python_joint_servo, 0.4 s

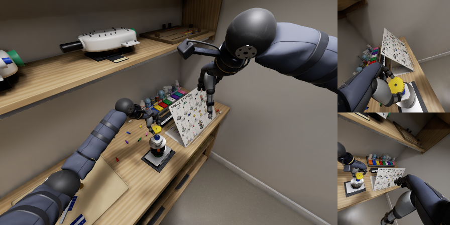R joints 106 42 -76 117 -104 97 -108, 492 -130 527, 0 0 -100, 100 0 0, 96, tips 15 -12 123, 21 106 124, 4 106 125, -13 107 122, -28 104 102. L joints 46 16 -36 80 49 -72 8, 624 44 252, -13 -22 -97, -86 50 0, 27, tips 16 -17 124, 14 -74 125, 6 -45 63, -10 -43 56, -22 -42 51. Torso joints 876. Base. Head -2 41. Camera 135 -3 776, 76 -3 -65, -3 -100 0
right.servo_j([1.842, 0.736, -1.321, 2.047, -1.819, 1.688, -1.880])
right.gripper.move(0.096)
right.move_thumb(0.015, -0.012, 0.123)
right.move_index(0.021, 0.106, 0.124)
right.move_middle(0.004, 0.106, 0.125)
right.move_ring(-0.013, 0.107, 0.122)
right.move_little(-0.028, 0.104, 0.102)
left.servo_j([0.802, 0.280, -0.632, 1.398, 0.853, -1.259, 0.141])
left.gripper.move(0.027)
left.move_thumb(0.016, -0.017, 0.124)
left.move_index(0.014, -0.074, 0.125)
left.move_middle(0.006, -0.045, 0.063)
left.move_ring(-0.010, -0.043, 0.056)
left.move_little(-0.022, -0.042, 0.051)
torso.move(0.876)
base.move(0.000, 0.000, 0.000)
head.move(-0.034, 0.710)

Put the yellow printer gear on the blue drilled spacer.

left.servo_j([0.791, 0.278, -0.635, 1.387, 0.850, -1.241, 0.131])
left.gripper.move(0.011)
left.move_thumb(0.016, -0.029, 0.122)
left.move_index(0.016, -0.063, 0.123)
